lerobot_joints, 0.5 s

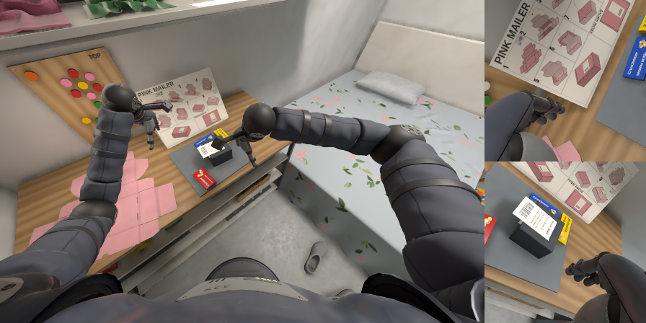R joints 77 24 -81 112 50 -89 56, 493 -16 1017, -3 -19 -98, 90 42 -11, 96, tips 15 -12 123, 21 106 124, 4 106 125, -13 107 122, -28 104 102. L joints 38 29 -12 102 18 -107 18, 574 336 1017, -13 13 -98, -97 -20 11, 96, tips 15 12 123, 21 -106 124, 4 -106 125, -12 -107 122, -28 -104 102. Torso joints 746. Base. Head 0 53. Camera 126 -2 1449, 61 0 -80, 0 -100 0
{"right_j1.pos": 77.4, "right_j2.pos": 24.2, "right_j3.pos": -80.5, "right_j4.pos": 112.5, "right_j5.pos": 50.1, "right_j6.pos": -89.3, "right_j7.pos": 55.9, "right_grip.pos": 100, "right_thumb_x.pos": 15.0, "right_thumb_y.pos": -12.0, "right_thumb_z.pos": 123.1, "right_index_x.pos": 21.1, "right_index_y.pos": 105.6, "right_index_z.pos": 124.2, "right_middle_x.pos": 4.0, "right_middle_y.pos": 106.3, "right_middle_z.pos": 125.3, "right_ring_x.pos": -12.5, "right_ring_y.pos": 106.7, "right_ring_z.pos": 121.6, "right_little_x.pos": -28.1, "right_little_y.pos": 104.4, "right_little_z.pos": 102.2, "left_j1.pos": 38.0, "left_j2.pos": 29.1, "left_j3.pos": -11.8, "left_j4.pos": 102.4, "left_j5.pos": 17.9, "left_j6.pos": -106.7, "left_j7.pos": 18.0, "left_grip.pos": 100, "left_thumb_x.pos": 15.1, "left_thumb_y.pos": 12.0, "left_thumb_z.pos": 123.1, "left_index_x.pos": 21.1, "left_index_y.pos": -105.7, "left_index_z.pos": 124.2, "left_middle_x.pos": 4.0, "left_middle_y.pos": -106.2, "left_middle_z.pos": 125.3, "left_ring_x.pos": -12.5, "left_ring_y.pos": -106.9, "left_ring_z.pos": 121.5, "left_little_x.pos": -28.1, "left_little_y.pos": -104.4, "left_little_z.pos": 102.2, "t1.pos": 745.5, "forward.pos": 0.0, "left.pos": 0.0, "turn_left.pos": 0.0, "pan.pos": 0.0, "tilt.pos": 52.7}

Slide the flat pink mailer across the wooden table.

{"right_j1.pos": 77.5, "right_j2.pos": 24.0, "right_j3.pos": -80.5, "right_j4.pos": 112.6, "right_j5.pos": 50.2, "right_j6.pos": -89.5, "right_j7.pos": 56.1, "right_grip.pos": 100, "right_thumb_x.pos": 14.9, "right_thumb_y.pos": -12.0, "right_thumb_z.pos": 123.1, "right_index_x.pos": 21.1, "right_index_y.pos": 105.6, "right_index_z.pos": 124.3, "right_middle_x.pos": 3.9, "right_middle_y.pos": 106.3, "right_middle_z.pos": 125.3, "right_ring_x.pos": -12.6, "right_ring_y.pos": 106.7, "right_ring_z.pos": 121.6, "right_little_x.pos": -28.1, "right_little_y.pos": 104.3, "right_little_z.pos": 102.2, "left_j1.pos": 37.9, "left_j2.pos": 29.3, "left_j3.pos": -11.6, "left_j4.pos": 102.7, "left_j5.pos": 18.0, "left_j6.pos": -106.8, "left_j7.pos": 18.0, "left_grip.pos": 100, "left_thumb_x.pos": 15.1, "left_thumb_y.pos": 12.0, "left_thumb_z.pos": 123.1, "left_index_x.pos": 21.1, "left_index_y.pos": -105.7, "left_index_z.pos": 124.2, "left_middle_x.pos": 4.0, "left_middle_y.pos": -106.2, "left_middle_z.pos": 125.3, "left_ring_x.pos": -12.5, "left_ring_y.pos": -106.9, "left_ring_z.pos": 121.5, "left_little_x.pos": -28.1, "left_little_y.pos": -104.4, "left_little_z.pos": 102.2, "t1.pos": 745.6, "forward.pos": -0.4, "left.pos": -0.1, "turn_left.pos": 17.2, "pan.pos": 0.0, "tilt.pos": 52.7}
